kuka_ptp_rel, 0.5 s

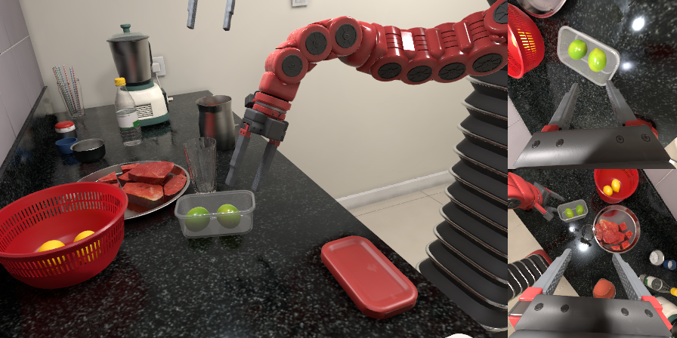R joints 69 31 -34 10 20 -37 141, 687 -235 381, 32 29 -90, 75 -66 6, 80. L joints 12 14 -26 16 -50 -28 110, 720 50 111, 46 12 -88, -87 -16 -47, 52. Torso joints 863. Camera 917 691 462, -29 -85 -44, -93 35 -6

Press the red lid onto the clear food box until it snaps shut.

R: PTP_REL {A1 -0.06, A2 0.02, A3 0.11, A4 0.03, A5 0.13, A6 -0.05, A7 -0.03}
L: PTP_REL {A1 -0.86, A2 -2.59, A3 0.62, A4 4.24, A5 -8.95, A6 -4.33, A7 -20.41}
L: GRIP(47.0)
